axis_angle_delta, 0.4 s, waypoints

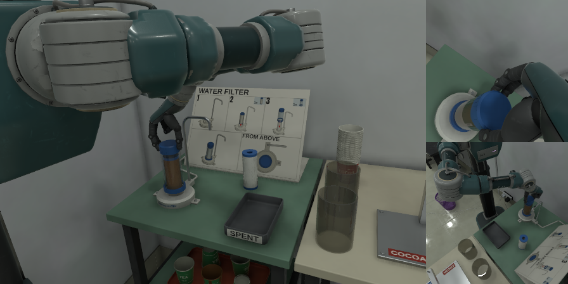R 407 139 175, 3 -11 -99, -23 97 -12, 50, tips 15 13 124, 24 78 125, 6 78 126, -10 43 56, -22 42 51. Camera -128 -504 499, 70 62 -37, 64 -76 -7

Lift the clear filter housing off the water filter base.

position: -0.2 -0.2 0.0; rotation: 0.00 0.00 1.00 48.3; gripper: 3.6; thumb: 0.3 3.5 -0.9; index: -0.2 -1.9 -0.4; middle: 0.0 -1.9 -0.6; ring: 0.0 0.0 0.0; little: 0.0 0.0 0.0
